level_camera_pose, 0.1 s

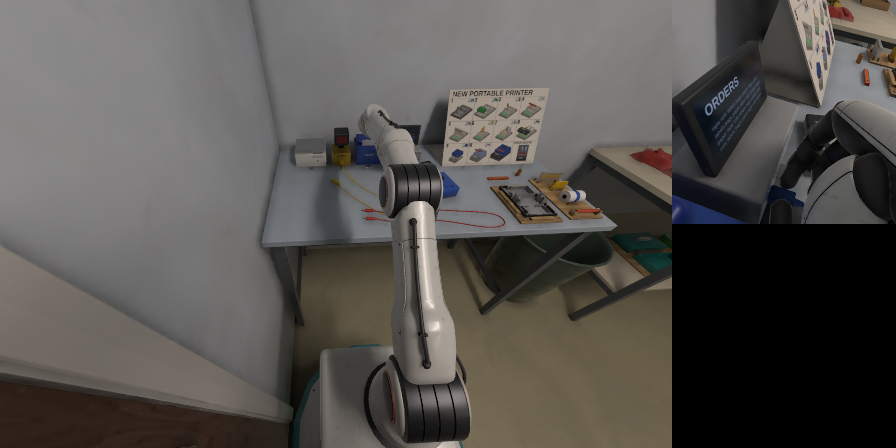R 251 536 875, -2 91 41, 100 0 4, 5, tips 24 48 154, 25 85 157, 9 64 89, -14 61 79, -31 59 72. Base. Camera 562, 0 73 68, 100 0 0
R563634469498591541600500504005t500500500i500500500m500500500r500500500l500500500 B500500500

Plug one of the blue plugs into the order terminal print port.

R563629467498591541600500504013t500495500i499506499m500499505r500499502l500500503
